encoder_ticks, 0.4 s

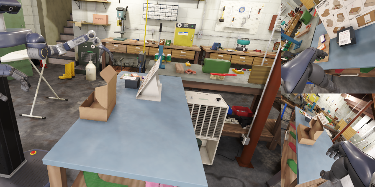R joints 71 83 -36 63 112 -106 -51, 455 -418 309, 19 29 -94, 51 79 35, 50, tips 15 14 124, 21 79 125, 4 80 125, -13 80 121, -27 82 109. L joints 90 85 -60 77 72 -81 8, 427 609 209, -1 0 -100, -89 -45 1, 96, tips 15 11 123, 21 -105 124, 4 -105 125, -13 -106 122, -28 -104 103. Torso joints 511. Base. Camera 953 -922 575, -11 92 -38, 99 15 7
2855,2990,1635,2769,3318,840,1464,50,15,14,124,21,79,125,4,80,125,-13,80,121,-27,82,109,3078,3016,1360,2925,2864,1126,2141,96,15,11,123,21,-105,124,4,-105,125,-13,-106,122,-28,-104,103,511,0,0,2048

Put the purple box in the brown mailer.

2855,2990,1636,2770,3319,840,1465,50,15,14,124,21,79,125,4,79,125,-13,80,121,-27,81,109,3047,2988,1364,2905,2943,1139,1966,96,16,11,123,21,-105,125,4,-105,125,-13,-106,122,-28,-104,103,511,0,0,2048
